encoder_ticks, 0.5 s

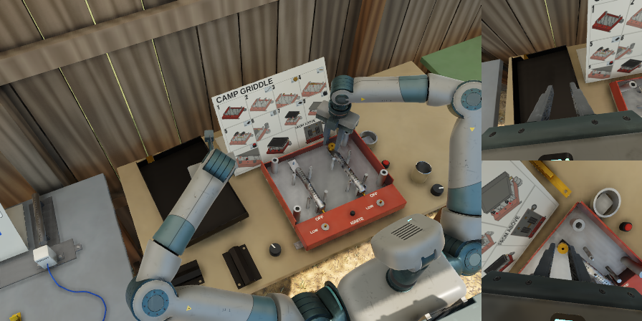R joints 137 22 -121 95 -47 80 113, 568 -105 83, 0 0 -100, -83 -55 0, 32. L joints 151 58 -115 114 -79 82 53, 567 339 194, 58 0 -82, 0 -100 0, 41. Torso joints 439. Base. Camera -149 462 1239, 55 -18 -82, -37 -93 -5
3606,2297,671,3126,1508,2957,3336,32,3764,2704,742,3349,1149,2982,2649,41,439,0,0,2048

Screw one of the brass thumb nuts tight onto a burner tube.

3503,2339,834,3127,1407,3059,2624,32,3764,2704,742,3350,1149,2982,2650,41,439,0,0,2048
